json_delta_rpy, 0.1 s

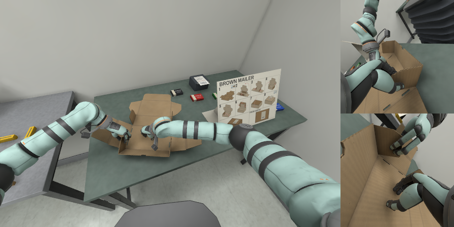R 489 70 17, 13 -2 -99, 58 82 6, 26, tips 14 19 105, 18 58 105, 3 58 106. L 449 185 63, -8 1 -100, 9 100 0, 3, tips 11 -32 104, 18 -46 106, 3 -48 106. Base. Head -5 42. Camera 126 -7 592, 67 -7 -74, -9 -100 1

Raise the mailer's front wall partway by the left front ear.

{"right": {"grip": 0.37}, "left": {"position": {"x": 11.3, "y": -1.5, "z": 10.9}, "grip": 0.25, "thumb": {"thumb_x": -0.1, "thumb_y": 7.5, "thumb_z": -0.9}, "index": {"index_x": -0.1, "index_y": -7.4, "index_z": -0.9}, "middle": {"middle_x": 0.0, "middle_y": -4.8, "middle_z": -1.0}}}
